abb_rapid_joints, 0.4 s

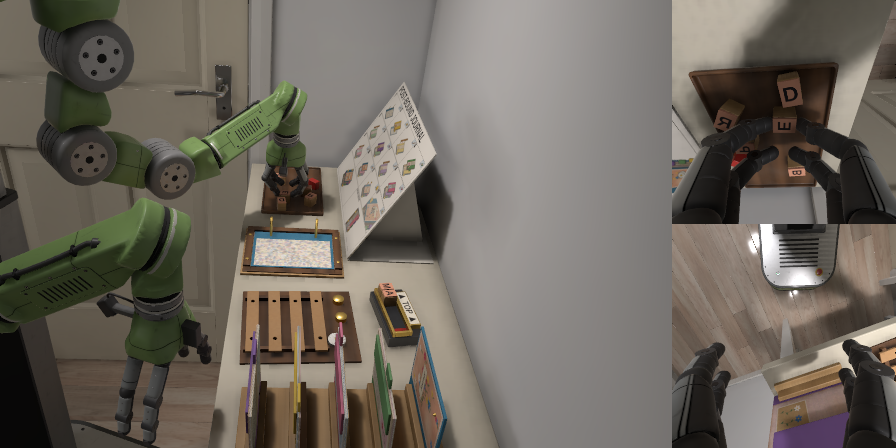R joints -19 -45 91 72 105 164 34, 376 -95 101, 0 0 -100, 0 100 0, 126, tips 18 -74 147, 18 74 147, -18 74 147, -18 -74 147. L joints 60 -14 64 61 126 124 90, 270 615 36, -7 25 -97, -96 -27 0, 21, tips 18 19 146, 18 -19 146, -18 -13 144, -18 13 144. Torso joints 683. Base. Camera 715 -569 743, -21 82 -54, 95 30 8
T_ROB_R: MoveAbsJ [-19.1,-45.4,91.5,72.0,105.4,164.3,34.5], vmax, fine, tool0;
T_ROB_R: g_MoveTo 126.1;
T_ROB_R: Set_thumb [18.4,-73.9,146.7];
T_ROB_R: Set_index [18.4,73.7,146.7];
T_ROB_R: Set_middle [-18.4,73.7,146.7];
T_ROB_R: Set_ring [-18.4,-73.7,146.7];
T_ROB_L: MoveAbsJ [59.9,-13.8,63.5,61.1,125.9,124.3,89.6], vmax, fine, tool0;
T_ROB_L: g_MoveTo 21.5;
T_ROB_L: Set_thumb [18.4,18.6,146.2];
T_ROB_L: Set_index [18.4,-18.8,145.8];
T_ROB_L: Set_middle [-18.4,-13.3,144.3];
T_ROB_L: Set_ring [-18.4,13.3,144.2];
Set_torso [683.3];
Set_base [0.0,0.0,0.0];

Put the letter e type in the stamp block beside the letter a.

T_ROB_R: Set_index [18.4,73.6,146.7];
T_ROB_R: Set_middle [-18.4,73.6,146.7];
T_ROB_R: Set_ring [-18.4,-73.6,146.7];
T_ROB_L: MoveAbsJ [59.9,-13.9,64.2,61.1,125.5,125.0,89.1], vmax, fine, tool0;
T_ROB_L: g_MoveTo 5.7;
T_ROB_L: Set_thumb [18.3,6.5,142.3];
T_ROB_L: Set_index [18.4,-2.4,140.3];
T_ROB_L: Set_middle [-18.4,-3.0,140.9];
T_ROB_L: Set_ring [-18.4,3.1,140.8];
Set_base [0.0,-0.1,0.0];
